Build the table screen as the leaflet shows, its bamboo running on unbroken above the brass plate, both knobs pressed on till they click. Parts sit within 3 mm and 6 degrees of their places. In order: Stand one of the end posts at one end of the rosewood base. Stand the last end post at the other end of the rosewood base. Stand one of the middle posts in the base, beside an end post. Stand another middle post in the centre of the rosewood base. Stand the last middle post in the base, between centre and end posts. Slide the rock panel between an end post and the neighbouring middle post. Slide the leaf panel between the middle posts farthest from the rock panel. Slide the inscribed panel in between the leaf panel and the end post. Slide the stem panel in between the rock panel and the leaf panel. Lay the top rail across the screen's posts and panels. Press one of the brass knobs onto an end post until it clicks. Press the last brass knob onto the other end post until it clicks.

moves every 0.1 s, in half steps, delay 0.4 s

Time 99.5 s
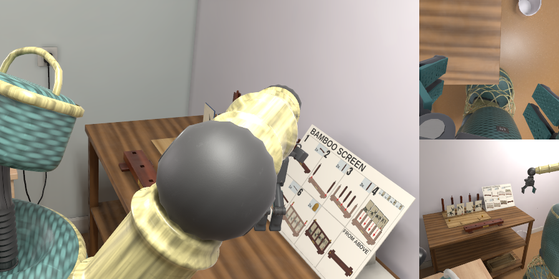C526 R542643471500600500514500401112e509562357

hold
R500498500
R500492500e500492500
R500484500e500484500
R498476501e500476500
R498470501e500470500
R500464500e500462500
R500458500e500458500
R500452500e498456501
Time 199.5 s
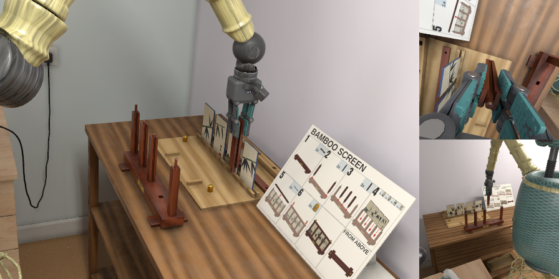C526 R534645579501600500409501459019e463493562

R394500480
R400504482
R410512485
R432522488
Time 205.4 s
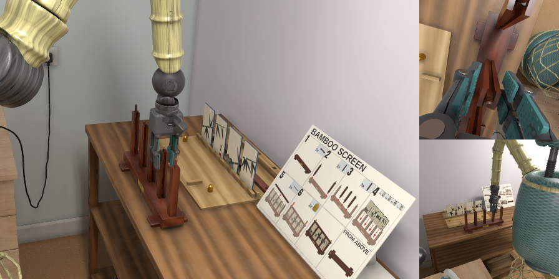C526 R486670570500600500408500460034e465494562

R533436539
R559472566
R574500580
R574508585500498500500
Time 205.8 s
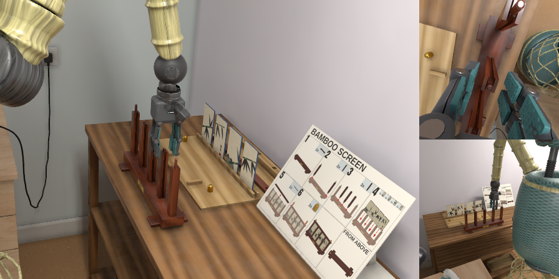C526 R486658570500600500408501460040e456487559

R568508580
R565506579
R570508580e525544542
R573510583e528546539
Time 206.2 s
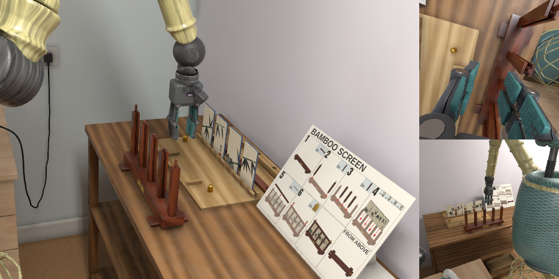C526 R499652584500600500408500460040e445487566

R572510581
R570508580
R568508580502498499500
R567510578
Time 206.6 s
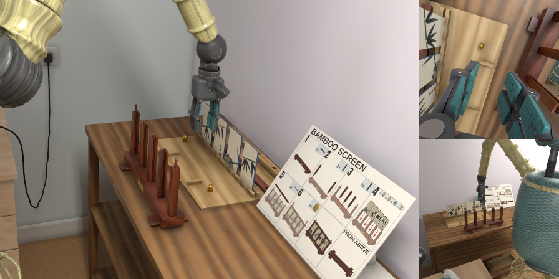C526 R514654602500600500409500459040e449496577

R565518571
R554526559
R535530541
R519530523
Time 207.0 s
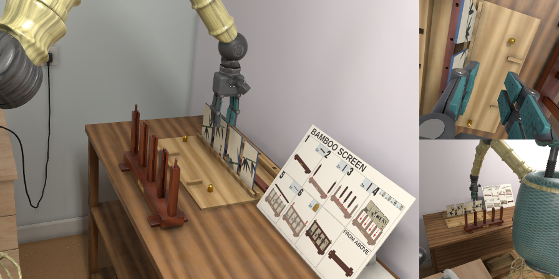C526 R530655620500600500409500459040e455508586

R507518508
hold
hold
hold
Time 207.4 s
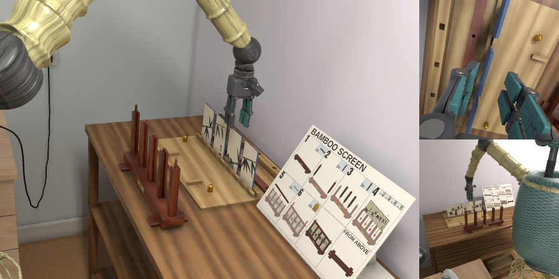C526 R540661631500600500409500458040e461520593

R497530499500500500476
R498558501
R500564500
R500548500
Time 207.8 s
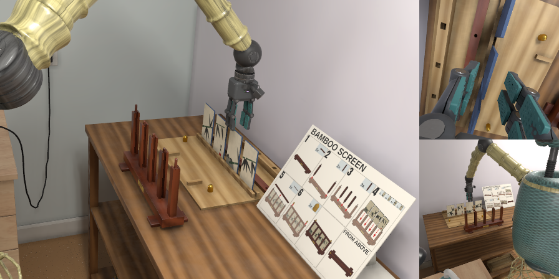C526 R541663632500600500409500458040e462522594

R499524498
R497506499
hold
R498498501500500500484
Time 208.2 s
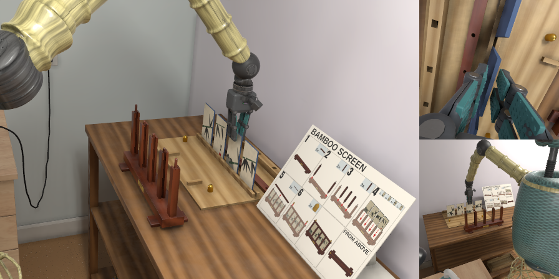C526 R541674632500600500409500458016e465528596

hold
hold
hold
hold
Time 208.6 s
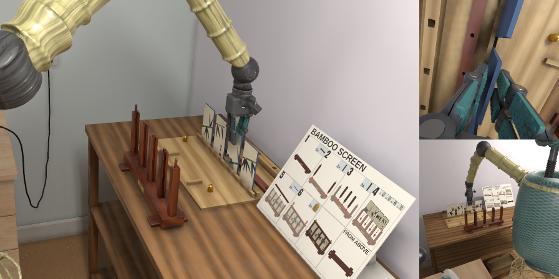C526 R540676632500600500409500458016e467530597

hold
R500486500
R500470500
R494450500
R484436497
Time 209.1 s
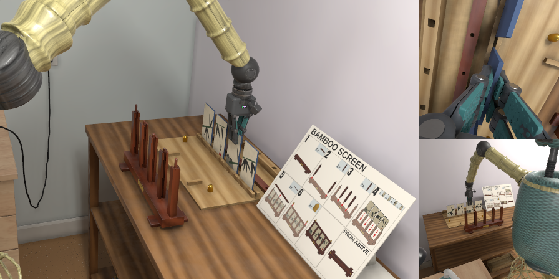C526 R540676632500600500409500458004e466530597

R461430497
R434432493
R416438491
R410442491
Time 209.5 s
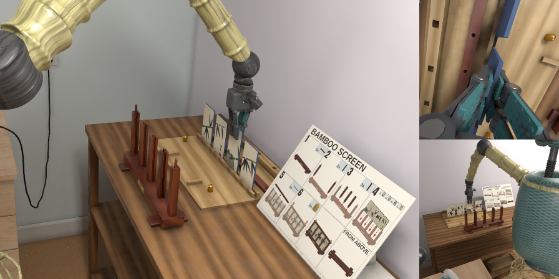C526 R540670632500600500409500458004e464526595

R413446492
R413446492
R412446490
R410446491
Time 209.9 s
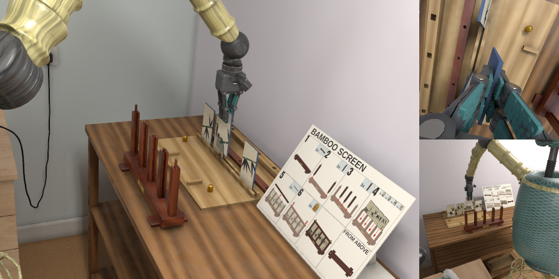C526 R528656630501600501409501458004e452512592

R410446491
R412446490
R413446492
R413446492
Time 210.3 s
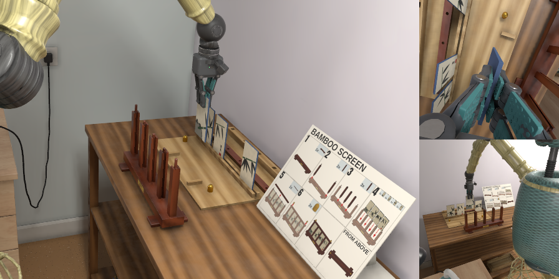C526 R509644628501600501409501459004e435500588

R410446491498500501500e425460454
R410450491e442456442
R418458490e461458437
R427470491e469466447
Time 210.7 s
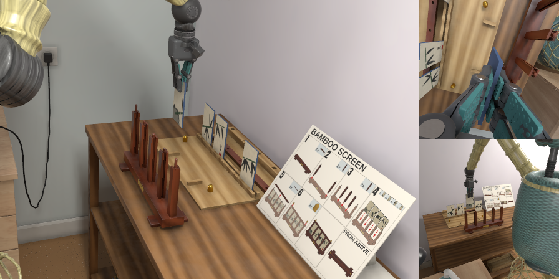C526 R490632626501600501409501459004e416490582

R446492496e476484474
R466512499e488498496
R484514501e499502503
Re501500502
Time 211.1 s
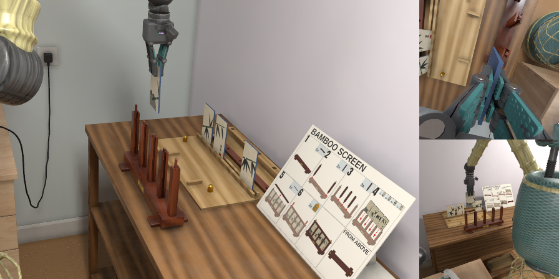C526 R471621624501600500409501459004e402481570

hold
hold
R499506503
R499516503500502500500
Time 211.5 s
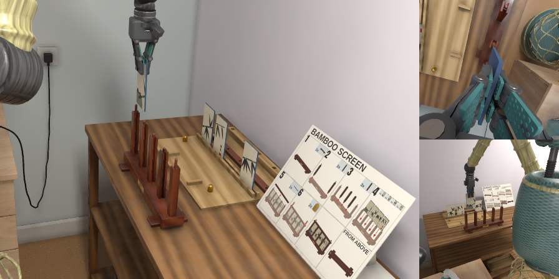C526 R462622623501600500409500459004e398479567

R498526501
R498532501
R500532500
R500532500
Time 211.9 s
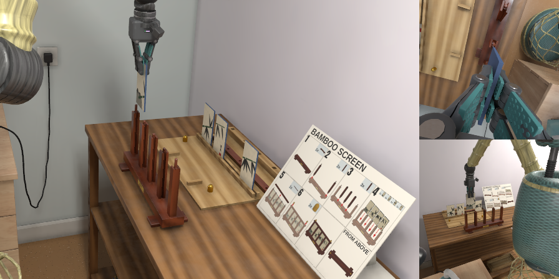C526 R462622623500600500409500459004e398480567

R500532500
R500534500
R500544500
R499560498
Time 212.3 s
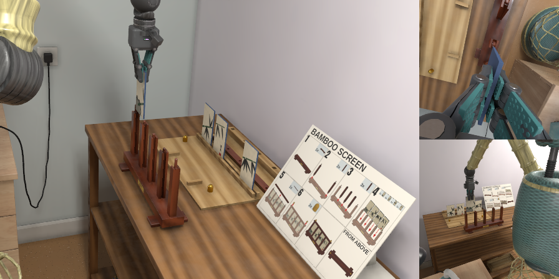C526 R462629624500600500409500460004e401482571

R500576500
R500590500
R500592500
R500588500
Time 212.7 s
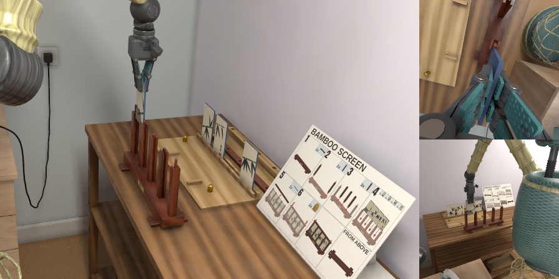C526 R462637624500600500409500460004e405485576

R497570499
R497548499
R498528501
R500516500
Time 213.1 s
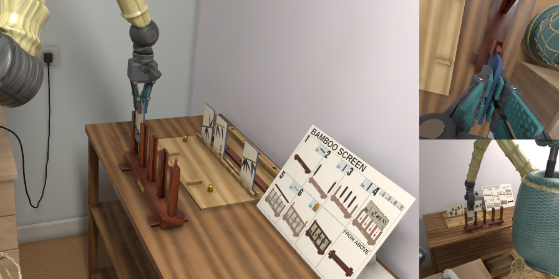C526 R462656624500600500409500459004e416494586

R500506500
hold
hold
R498502501500500500513
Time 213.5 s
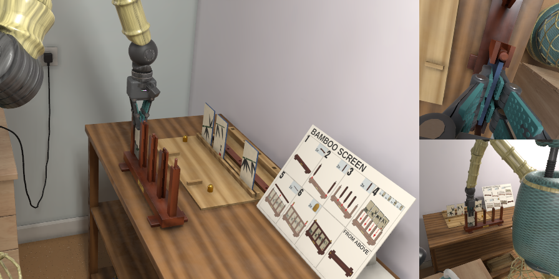C526 R462668624500600500409500459004e423501592

hold
hold
hold
hold
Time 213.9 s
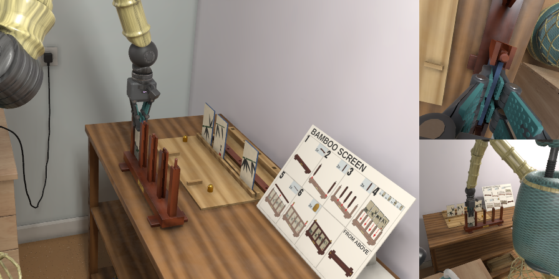C526 R462669624500600500409500460004e424502592

hold
R500476500500500500521
R502452499e476470474
R509428497e468458462
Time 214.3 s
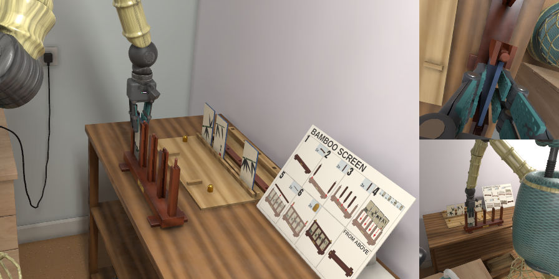C526 R462669624500600500409500460019e424502593

R523418494e469456458
R554434490e500468464
R582462486e536486477
R598486485e559502488
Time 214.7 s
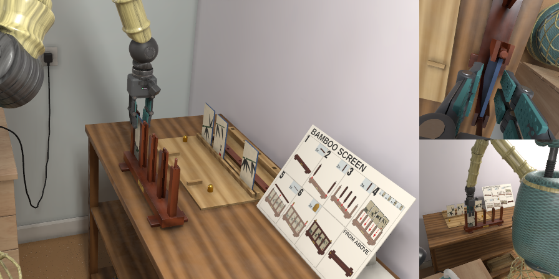C526 R463664624500600500409500459039e421498590

R602500482e568510494
R597506481499498498500e571516497
R597508481
R598510483
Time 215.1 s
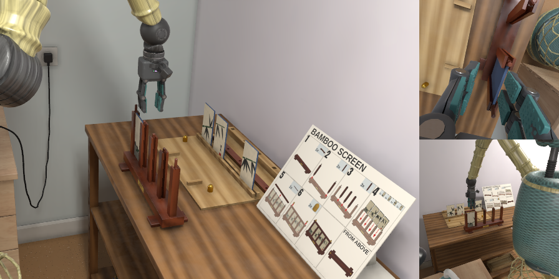C526 R473650622500600501409500459040e422491582

R600512482
R600512482
R598510483
R598510483
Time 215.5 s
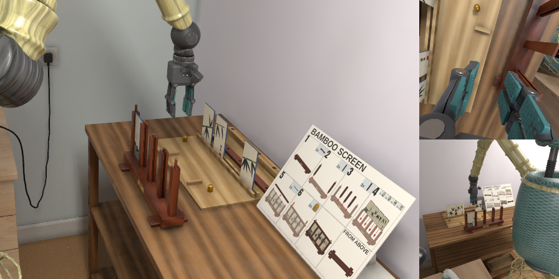C526 R495651617500600500409500459040e438494581

R597510481
R598512483
R597514481
R588518484e564534484
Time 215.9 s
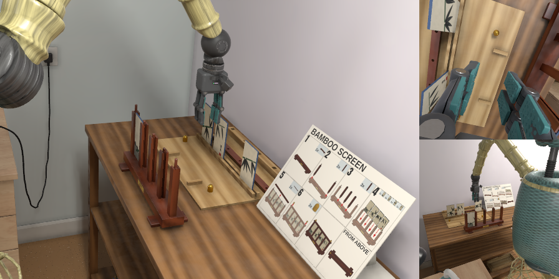C526 R518653614500600500409500459040e453500579

R572526488e559536486
R547530490e540532494
R525530493e526526502
R508518499e511514502
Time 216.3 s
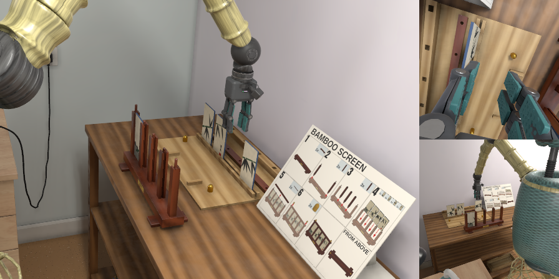C526 R540656610500600500409500459040e467508577

Re503504501
hold
hold
R498528501500500500476
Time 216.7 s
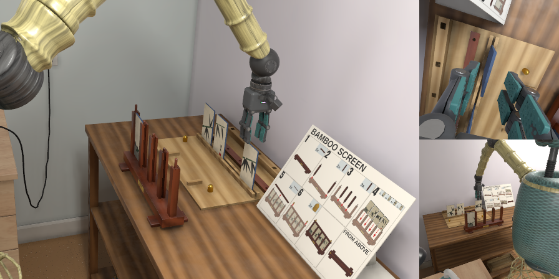C526 R551662607500600500409500459040e478515576

R498558501
R500562500
R500550500
R497526499
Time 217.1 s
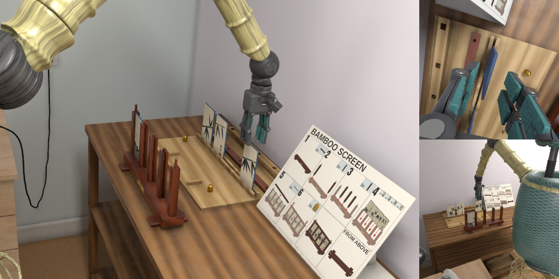C526 R552663607501600500409500459040e478515576

hold
hold
R498498501500500500484
hold
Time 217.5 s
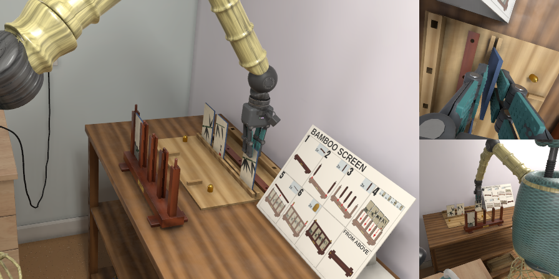C526 R552675607500600500409500459016e483523579

hold
hold
hold
hold
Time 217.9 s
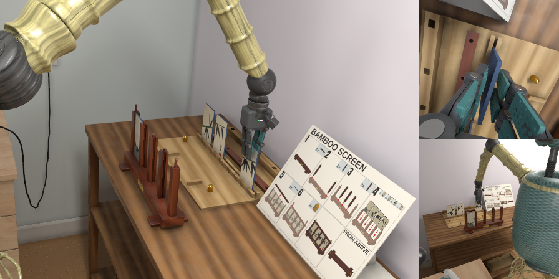C526 R551676607500600500409500459016e483524579

R500484500
R497468499
R490446497
R481432494
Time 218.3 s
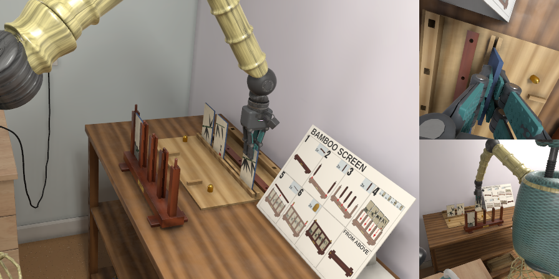C526 R551676607500600500409500459004e483524579

R457426485
R429432474
R417436467
R412440465
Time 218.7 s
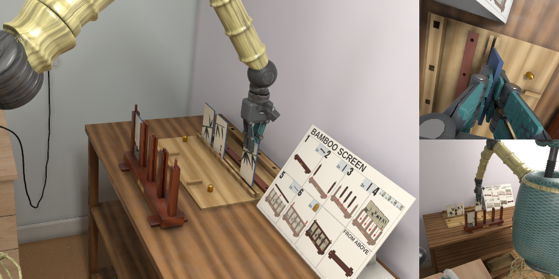C526 R550668607501600500409501459004e480519577

R410444466
R410444466
R410444466
R410444466
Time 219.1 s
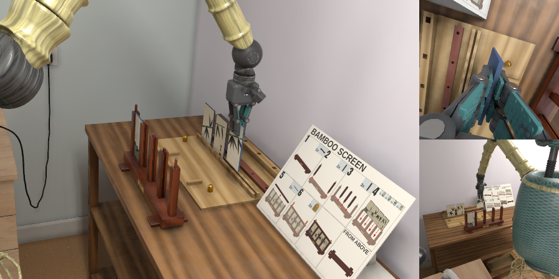C526 R536653601501600500409501459004e468504572

R410444466
R410444466
R410444466
R410446468
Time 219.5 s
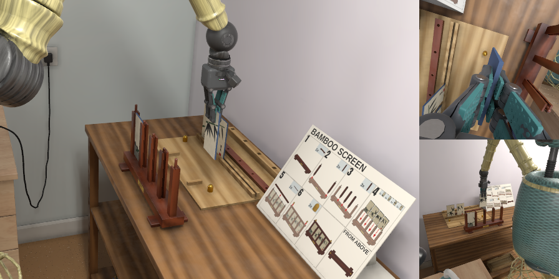C526 R516641593501600500409501459004e452489565

R415454468e418460452
R424466471
R446492478
R466514488
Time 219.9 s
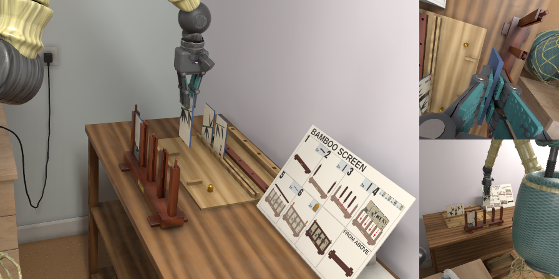C526 R497629586501600500409501459004e432477557

R484516497500500500500
hold
hold
hold
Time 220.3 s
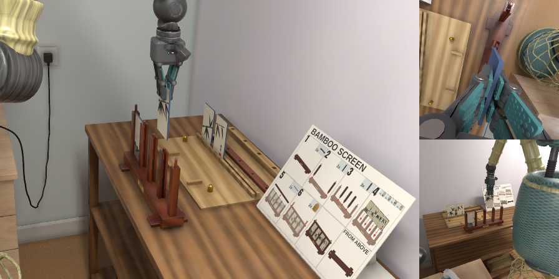C526 R482624580501600500409501459004e417471548

R498508501
R498518501
R499524498
R499528498
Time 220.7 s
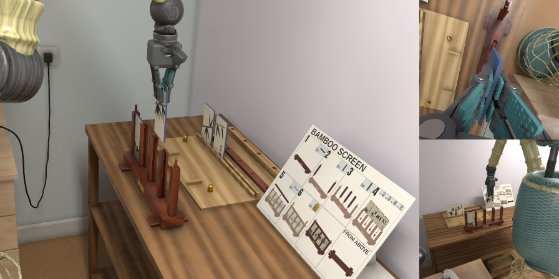C526 R481626580501600500409501459004e417471549

R500530500
R500534500
R500546500
R498560501
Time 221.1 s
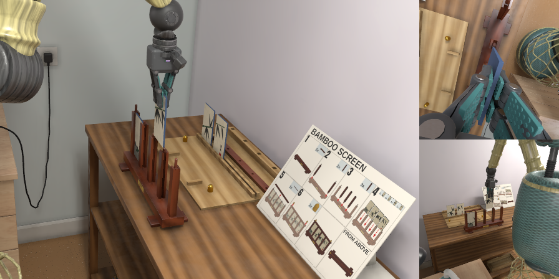C526 R481630580501600500409501459004e420472550

R498576501
R500588500
R500594500
R500588500
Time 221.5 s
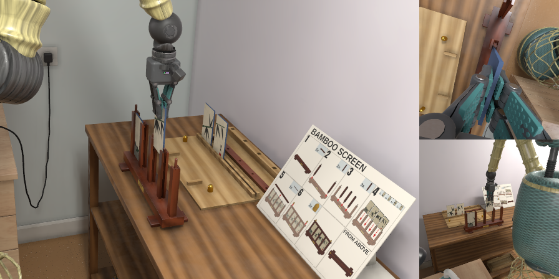C526 R481639580501600500409501459004e428475554

R500570500
R498548501
R497528499
R497516499
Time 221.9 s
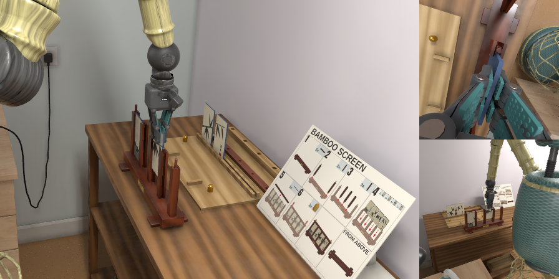C526 R481659580501600500409501459004e445485563

hold
hold
R498502501500500500513
hold
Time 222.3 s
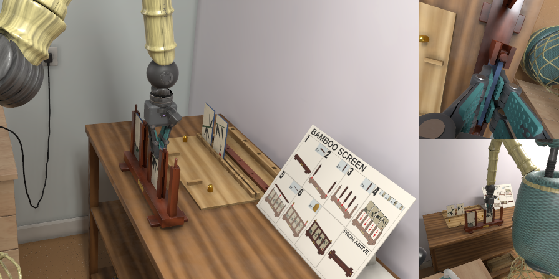C526 R481669580501600500409501459004e457493568

hold
hold
hold
hold
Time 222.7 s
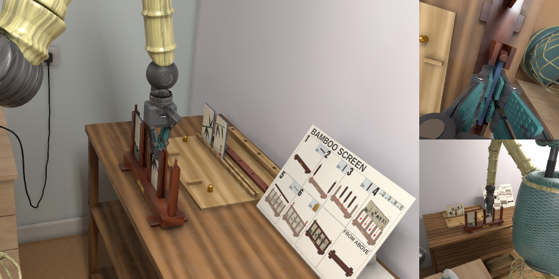C526 R481669580501600500409501459010e458494568

hold
R500478500500500500521
R500452500
R503428508
R511416519e421450474
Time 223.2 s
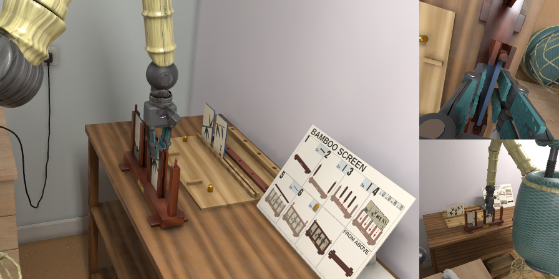C526 R481669580501600500409501459019e458494568

R528432545e437472494
R545460569
R554486583
R555500587
